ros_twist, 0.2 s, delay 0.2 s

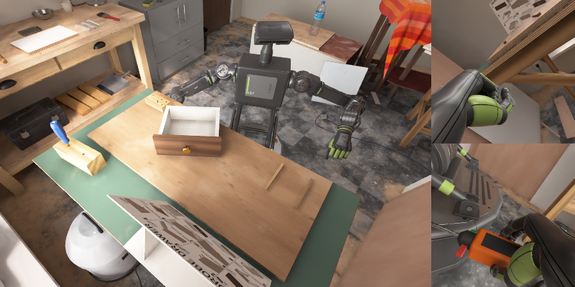R 190 -287 277, -10 31 -95, 38 89 25, 36, tips 14 21 124, 24 72 126, 6 72 125, -10 43 56, -22 42 51. L 499 359 766, 49 -12 -86, -83 23 -51, 0, tips 35 -65 102, 21 -42 64, 5 -40 64, -10 -37 59, -22 -38 54. Base. Camera 1245 -4 1594, -65 -14 -74, -22 97 1

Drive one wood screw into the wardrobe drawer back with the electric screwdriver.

right_twist: {linear: {x: 0.011, y: 0.049, z: -0.008}, angular: {x: -0.02, y: 0.00, z: 0.36}}
right_gripper: {position: 0.021}
right_thumb: {thumb_x: 0.000, thumb_y: 0.000, thumb_z: 0.000}
right_index: {index_x: 0.000, index_y: 0.000, index_z: 0.000}
right_middle: {middle_x: 0.000, middle_y: 0.000, middle_z: 0.000}
right_ring: {ring_x: 0.000, ring_y: 0.000, ring_z: 0.000}
right_little: {little_x: 0.000, little_y: 0.000, little_z: 0.000}
left_twist: {linear: {x: 0.000, y: 0.000, z: 0.000}, angular: {x: 0.00, y: 0.00, z: 0.00}}
left_gripper: {position: 0.000}
left_thumb: {thumb_x: 0.000, thumb_y: 0.000, thumb_z: 0.000}
left_index: {index_x: 0.000, index_y: 0.000, index_z: 0.000}
left_middle: {middle_x: 0.000, middle_y: 0.000, middle_z: 0.000}
left_ring: {ring_x: 0.000, ring_y: 0.000, ring_z: 0.000}
left_little: {little_x: 0.000, little_y: 0.000, little_z: 0.000}
cmd_vel: {linear: {x: 0.000, y: 0.000}, angular: {z: 0.00}}
